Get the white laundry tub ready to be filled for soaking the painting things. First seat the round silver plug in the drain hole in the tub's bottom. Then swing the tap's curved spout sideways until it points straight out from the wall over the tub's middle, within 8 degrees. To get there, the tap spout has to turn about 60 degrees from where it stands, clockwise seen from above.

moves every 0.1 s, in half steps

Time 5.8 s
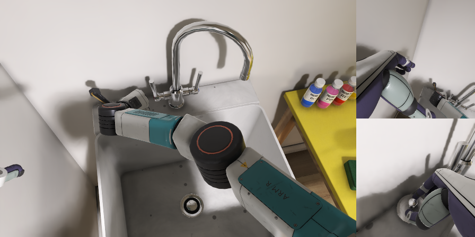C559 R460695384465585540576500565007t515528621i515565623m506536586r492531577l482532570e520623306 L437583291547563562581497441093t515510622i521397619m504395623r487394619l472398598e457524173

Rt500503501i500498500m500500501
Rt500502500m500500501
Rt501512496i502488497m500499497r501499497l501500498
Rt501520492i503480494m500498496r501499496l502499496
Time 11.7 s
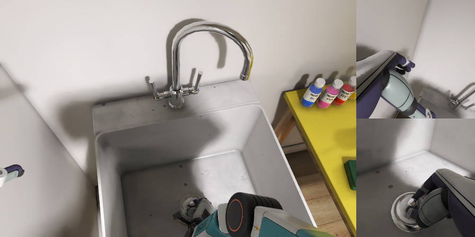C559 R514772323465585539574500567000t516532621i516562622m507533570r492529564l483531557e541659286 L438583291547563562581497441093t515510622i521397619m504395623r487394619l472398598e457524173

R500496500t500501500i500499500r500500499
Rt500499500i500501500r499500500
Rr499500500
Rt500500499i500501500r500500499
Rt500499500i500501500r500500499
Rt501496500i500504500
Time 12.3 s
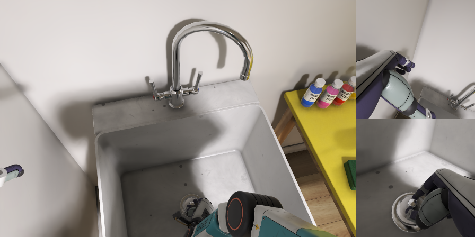C559 R514772323465585539574500567003t516530621i516564622m507533570r492529565l483531557e541658286 L437583291547563562581497441093t515510622i521397619m504395623r487394619l472398598e457524173

Ri500504500
R502498499t500496500i500504500m500500503r500500503l500500502
Rt499497500i499503500m500500507r500500505l500500504
Rt499497500m500502511r500502509l500500509
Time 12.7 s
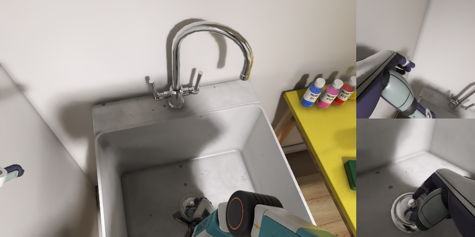C559 R514772323465585539574500567010t516526622i516569623m507533573r492528567l482531559e541658287 L437583291547563562581497441093t515510622i521397619m504395623r487394619l472398598e457524173

Ri500502500m500501507l500500505
Ri500502500r500501505l500501508
Rm500501503r499501504l500501506
Rm500501503r499501504
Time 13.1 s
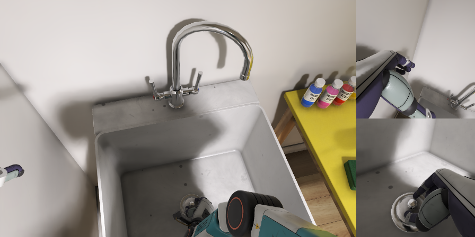C559 R514772323465585539574500567014t516524622i515571623m507534580r492530576l482532568e541658287 L437583291547563562581497441093t515510622i521397619m504395623r487394619l472398598e457524173

Rm500501503
R500498500t500496500i500504500m500501503l500501502
R502488499t500493500i500507500m500501503
R502476499m499501503
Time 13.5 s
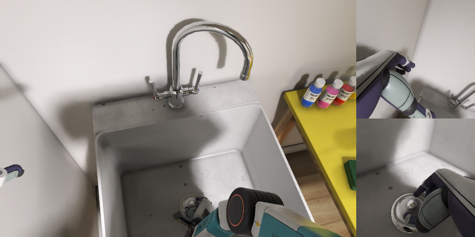C559 R515770323465585539574500567021t516519622i515576623m507535585r491531579l482532570e541657288 L437583291547563562581497441093t515510622i521397619m504395623r487394619l472398598e457524173

R504460500499504503500m499501503
R507442503498508504500
R510424508494514506500
R511412514494520509500
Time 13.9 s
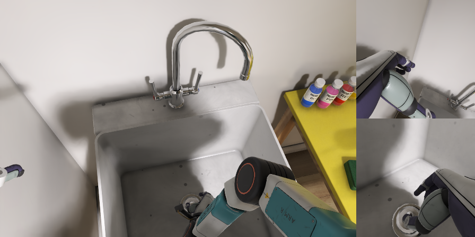C559 R516756324465585540579504561025t516517622i515578623m506536587r491531579l482532570e545647301 L437583291547563562581497441093t515510622i521397619m504395623r487394619l472398598e457524173

R513408520493526511500
R512410523491530515500
R513416525491534515500
R513422525491534515500
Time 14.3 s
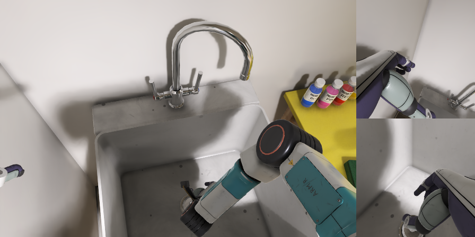C559 R519737329466584542590517540025t516517622i515578623m506536587r491531579l482532570e556633314 L438583291547563562581497441093t515510622i521397619m504395623r487394619l472398598e457524173

R511428526491532515500
R511432526491532515500
R513434525491534515500t499500500
R513434525491532515500
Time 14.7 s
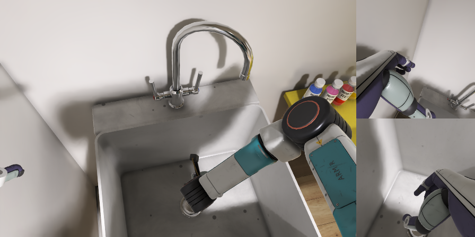C559 R522721334467583544594530514025t515517622i515578623m506536587r491531579l482532570e567621320 L437583291547563562581497441093t515510622i521397619m504395623r487394619l472398598e457524173

R512434523491532515500e542450514
R512434523491532515500
R514434522490532513500
R515432521491534512500
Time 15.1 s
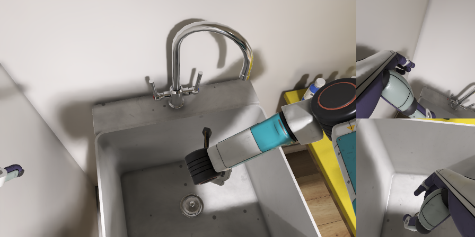C559 R525707339469583546591541488025t515517622i515578623m506536587r491531579l482532570e577610322 L437583291547563562581497441093t515510622i521397619m504395623r487394619l472398598e457524173

R516430518492532514500
R518428517491532515500
R518424515491532515500
R519420512491532515500
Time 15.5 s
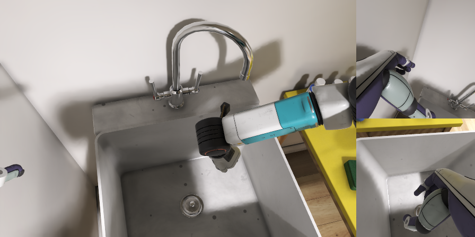C559 R529690343471583548579549464025t515517622i515578623m506536587r491531579l482532570e588601322 L438583291547563562581497441093t515510622i521397619m504395623r487394619l472398598e457524173

R522414510490532513500
R523410507490532513500
R522406505491532515500
R522402505491534515500
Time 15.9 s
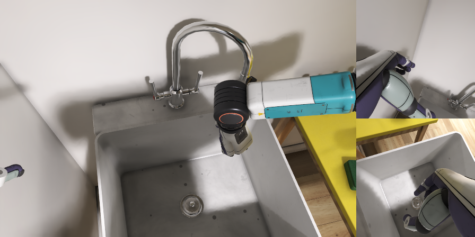C559 R534670345473583549561553442025t515517622i515578623m506536587r491531579l482532570e600593318 L438583291547563562581497441093t515510622i521397619m504395623r487394619l472398598e457524173

R522400505491534512500
R519400507491532512500
R515400512491532515500
R512404516491532515500
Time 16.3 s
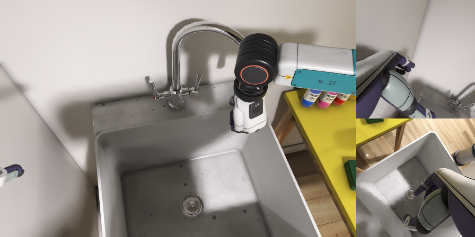C559 R538647347477584549538554425025t515517622i515578623m506536587r491531579l482532570e609588313 L438583291547563562581497441093t515510622i521397619m504395623r487394619l472398598e457524173

R508410521490532513500
R502414527490532513500
R498420532491532515500
R497424533492532514500
